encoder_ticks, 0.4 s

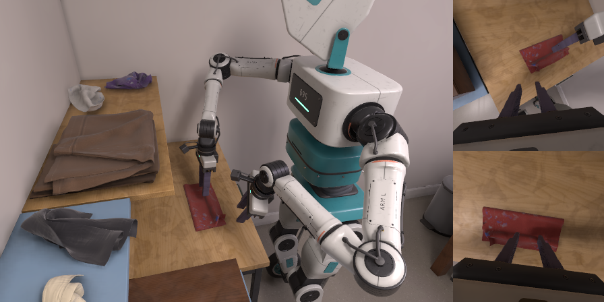R joints 90 28 -118 101 -100 60 70, 441 -112 820, 7 4 -100, 10 -99 -3, 50. L joints 44 56 -64 135 -120 71 60, 348 108 889, 19 -39 -90, -24 -91 35, 37. Torso joints 402. Base. Camera 546 756 1575, -18 -81 -55, -98 20 3
3073,2369,708,3198,916,2727,2849,50,2548,2682,1316,3581,677,2857,2734,37,402,0,0,2048

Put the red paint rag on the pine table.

3056,2297,720,3137,926,2749,2861,50,2528,2815,1362,3598,820,2733,2559,37,402,0,0,2048
